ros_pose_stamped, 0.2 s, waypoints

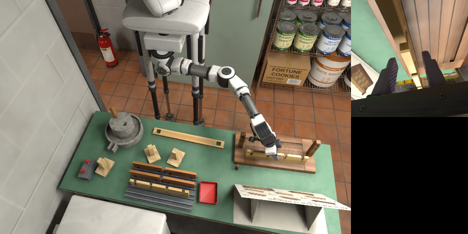R 603 656 100, -3 47 -88, -100 -5 0, 41. Base. Camera 1291 368 1321, -55 -18 -82, -22 97 -6
pose: {position: {x: 0.6026, y: 0.6561, z: 0.0996}, orientation: {x: -0.703, y: 0.670, z: 0.176, w: 0.164}}
gripper: {position: 0.0405}
base: {forward: 0.0000, left: 0.0000, turn_left: 0.000}

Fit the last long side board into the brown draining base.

pose: {position: {x: 0.6109, y: 0.6306, z: 0.1306}, orientation: {x: -0.703, y: 0.670, z: 0.175, w: 0.162}}
base: {forward: -0.0003, left: -0.0002, turn_left: 0.000}
